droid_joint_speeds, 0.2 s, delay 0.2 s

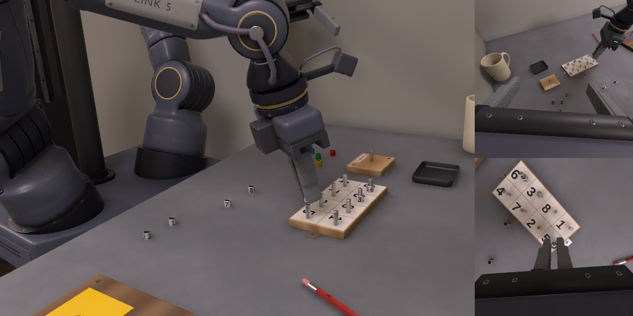R joints -9 37 17 83 -24 58 156, 536 -37 53, 14 22 -97, 84 -54 0, 9. L joints 12 -34 -2 131 34 36 107, 358 239 215, 81 -34 -47, -43 -90 -10, 110. Torso joints 410. Camera 858 -542 318, -62 71 -34, 76 64 -6

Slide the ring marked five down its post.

[0.00, 0.01, -0.01, 0.01, 0.00, -0.02, 0.00, 0.94, 0.00, 0.00, 0.00, 0.00, 0.00, 0.00, 0.00, 0.00, 0.000]
